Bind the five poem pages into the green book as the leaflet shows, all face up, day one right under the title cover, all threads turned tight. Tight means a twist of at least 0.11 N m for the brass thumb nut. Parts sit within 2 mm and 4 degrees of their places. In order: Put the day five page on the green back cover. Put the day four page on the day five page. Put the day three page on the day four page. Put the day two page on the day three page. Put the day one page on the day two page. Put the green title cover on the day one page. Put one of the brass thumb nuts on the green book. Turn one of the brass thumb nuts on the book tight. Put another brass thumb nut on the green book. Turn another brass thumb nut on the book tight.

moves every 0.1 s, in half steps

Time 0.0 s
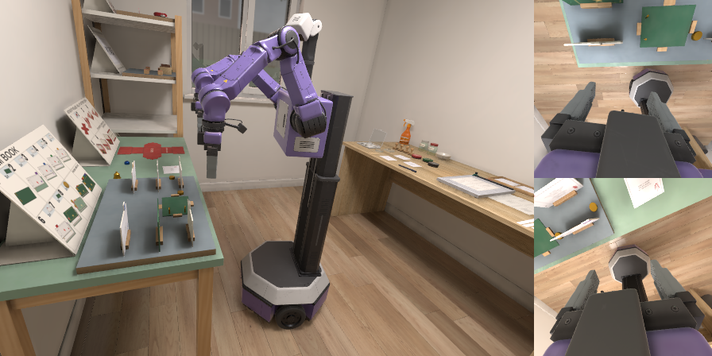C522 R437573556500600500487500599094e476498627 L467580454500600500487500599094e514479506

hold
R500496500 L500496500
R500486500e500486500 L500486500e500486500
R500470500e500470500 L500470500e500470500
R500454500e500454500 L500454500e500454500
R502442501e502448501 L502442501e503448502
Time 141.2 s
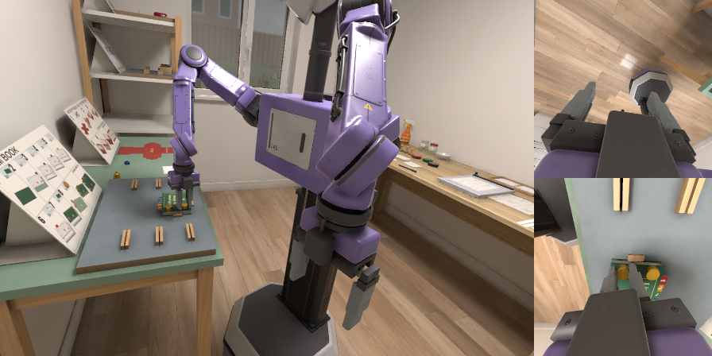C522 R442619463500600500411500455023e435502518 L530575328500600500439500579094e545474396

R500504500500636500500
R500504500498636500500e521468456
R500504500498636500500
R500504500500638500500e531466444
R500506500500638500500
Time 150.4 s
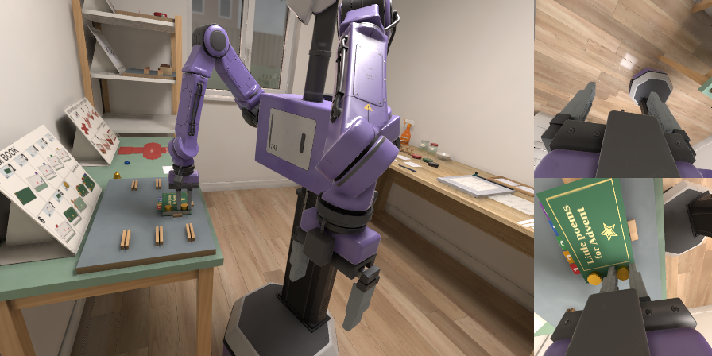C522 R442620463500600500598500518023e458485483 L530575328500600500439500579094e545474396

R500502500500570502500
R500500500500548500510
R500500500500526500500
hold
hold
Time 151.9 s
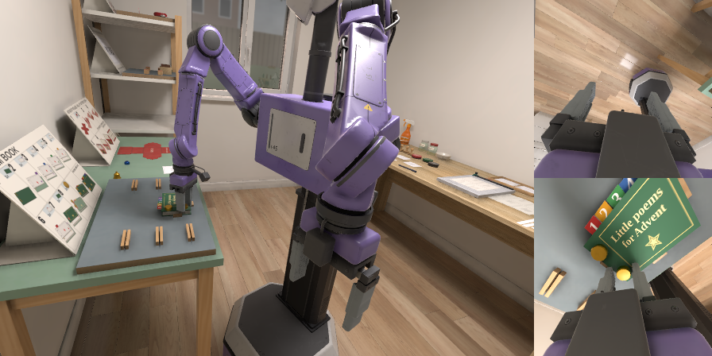C522 R442620463500600500518500598033e451487491 L529575327500600500439500579094e545474396

R500500500502358500500
R500500500500358500500
R498500500500358500500e455532567
R500500500500358500500
R500498500502358500500e459540566
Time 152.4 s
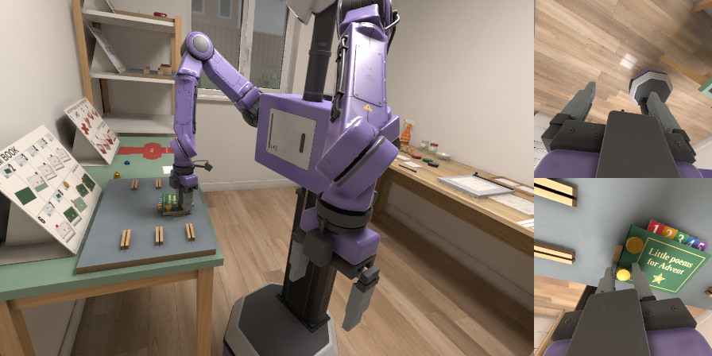C522 R442620463500600500420500560033e442493505 L529575327500600500439500579094e545474396

R500500500502358500500
R500500500502358500500
R500500500500356500500e474540549
R500500500500356500500
R500500500500356500500e481538543
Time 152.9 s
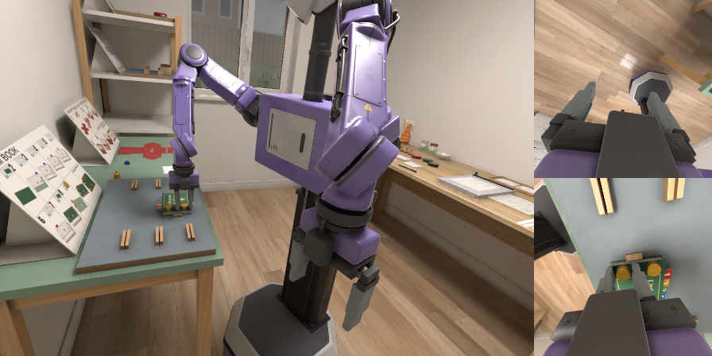C522 R442620463500600500411500455033e435501517 L529575327500600500439500579094e545474396

R500500502500358500500
R500498500500358500500e485536536
R500500500500358500500
R500500500500356500500e490532527
R500500500500356500500
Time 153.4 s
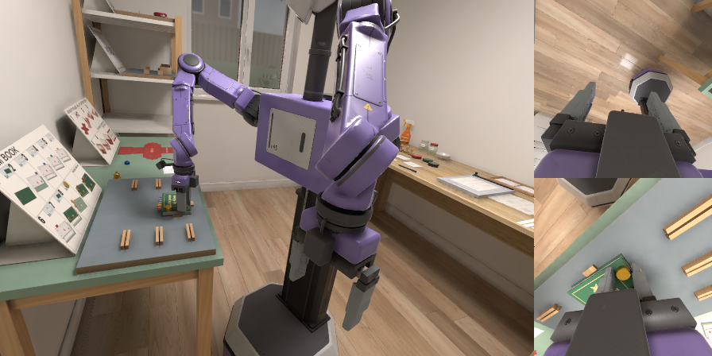C522 R442620463500600500500500400033e432509524 L529575327500600500439500579094e545474396

R500500500502356500500e492530526
R500498500502358500500
R500500500500358500500
R500500500500364500500e496524519
R500500500500406500500
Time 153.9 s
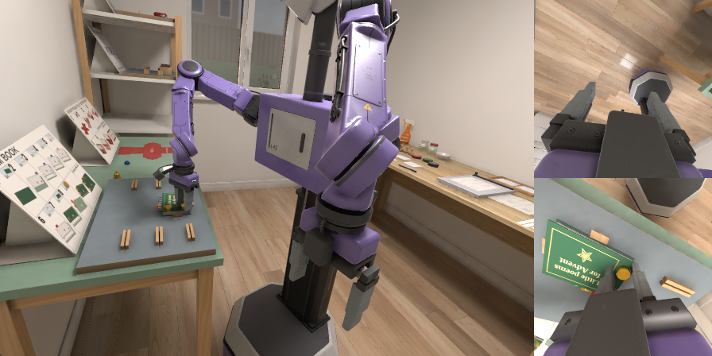C522 R442620463499600500589501454033e431515529 L529575327500600500439500579094e545474396

R500500500500452500500
hold
hold
hold
R500500500500502500467
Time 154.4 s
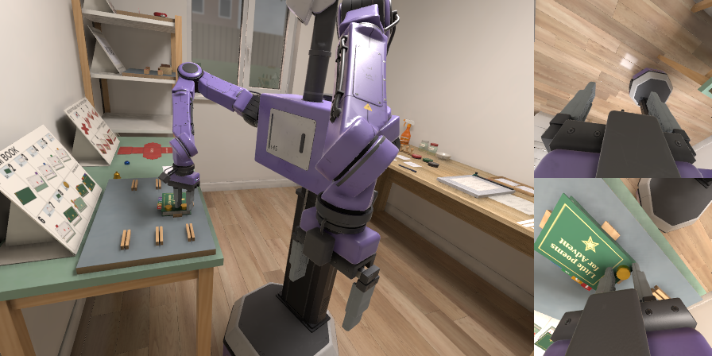C522 R442620463499600500597501474033e431516530 L529575327500600500439500579094e545474396

hold
hold
hold
R500500502500506500500
R500500502500546500500
R500500502500590500500e502484489
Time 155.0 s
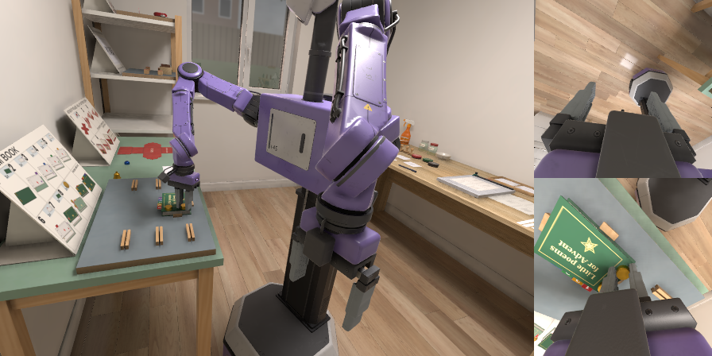C522 R442620463500600500594500466024e431516530 L529575327500600500439500579094e545474396

R500500500500622500500
R500500500500632500500e504478483
R500500500500634500500
R500500500500636500500e506476482
R500500500500636500500
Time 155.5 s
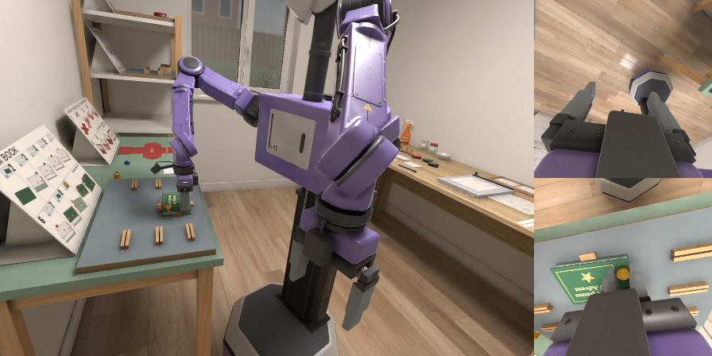C522 R442620463500600500524500403024e432510526 L529575328500600500439500579094e545474396

R500500500500636500500e507474478
R500500500500634500500
R500500500500634500500e510472473
R500500500500634502500
R500500500500636502500e515468466
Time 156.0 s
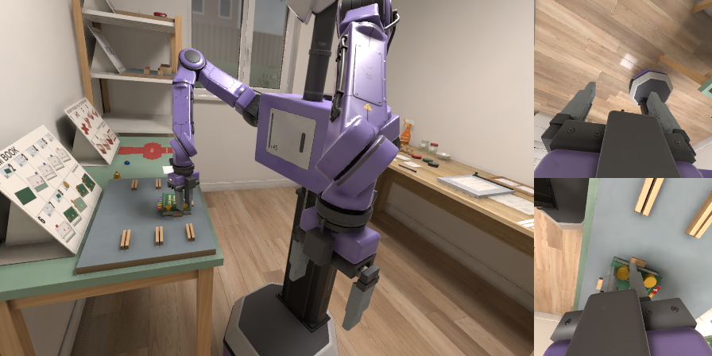C522 R442620463500600500428500430024e434504520 L529575328500600500439500579094e545474396

R500500500500636502500
R500500498500636502500e518468463
R500500498500634502500
R500500498498634502500
R500500498498634502500e531462446
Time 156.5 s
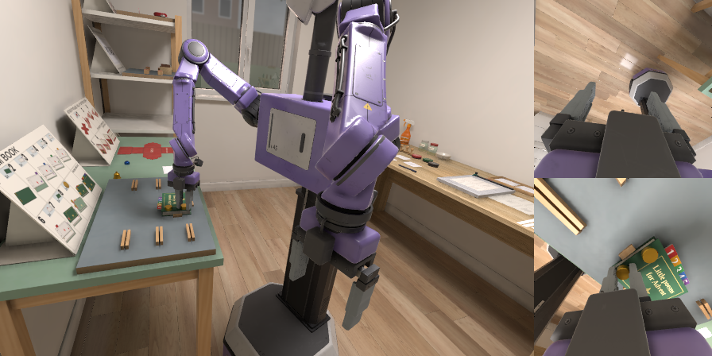C522 R442620463500600500404500527024e438496511 L529575328500600500439500579094e545474396

R500500498500636502500
R498500498500636500500
R498500498500634500500e541470438
R498502500500634502500
R498502500500634502500e542478441
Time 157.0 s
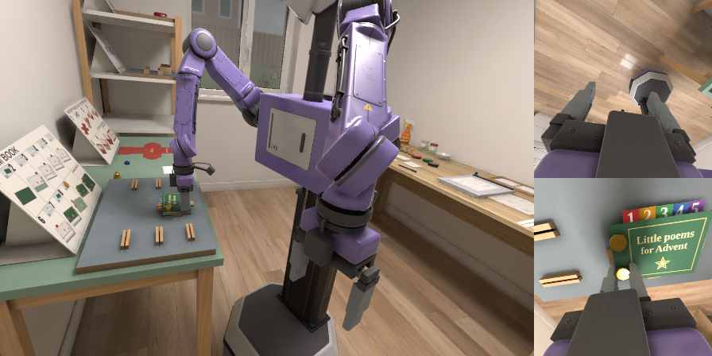C522 R442620463500600500475500597024e447489498 L530575328500600500439500579094e545474396

R498502500500634502500
R498502500500634502500
R498502500500636502500
R498502500500636502500
R498502500500634500500e527496465
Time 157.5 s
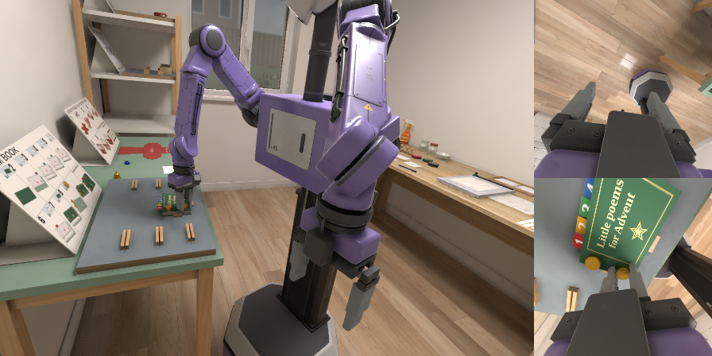C522 R442620463500600500571500570024e455486487 L530575327500600500439500579094e545474396

R498502500500630500500
R498502500500616500500
R498502500500598502500
R498502500500572502500
R498502502500550500510
